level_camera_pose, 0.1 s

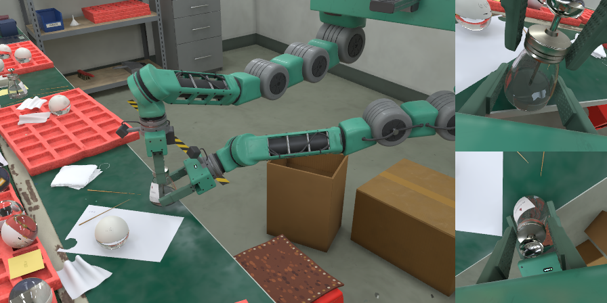R -193 617 976, 0 100 0, -16 0 99, 50. L -201 670 974, -90 34 -25, -27 0 96, 70. Base. Camera 690, -2 49 87, 100 4 0
R452654494500600500484500599050 L450667493410534475473500596070 B500500500

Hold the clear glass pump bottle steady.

R452654494500600500459500591025 L450668493410534475473500596055
